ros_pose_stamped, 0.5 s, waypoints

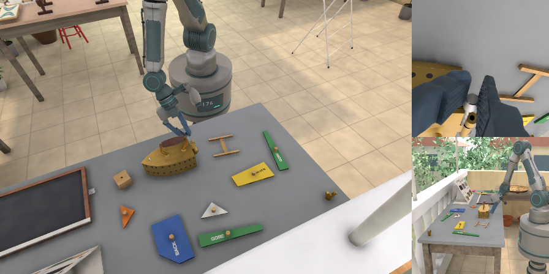R 412 -189 71, 41 29 -86, -5 95 30, 12. Base. Camera 1075 -297 793, -64 18 -75, 32 95 -4
pose: {position: {x: 0.4125, y: -0.1887, z: 0.0707}, orientation: {x: 0.006, y: 0.965, z: 0.153, w: 0.213}}
gripper: {position: 0.0120}
base: {forward: 0.0000, left: 0.0000, turn_left: 0.000}

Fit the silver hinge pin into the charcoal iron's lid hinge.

pose: {position: {x: 0.4131, y: -0.1913, z: 0.0712}, orientation: {x: 0.009, y: 0.964, z: 0.151, w: 0.217}}
gripper: {position: 0.0000}
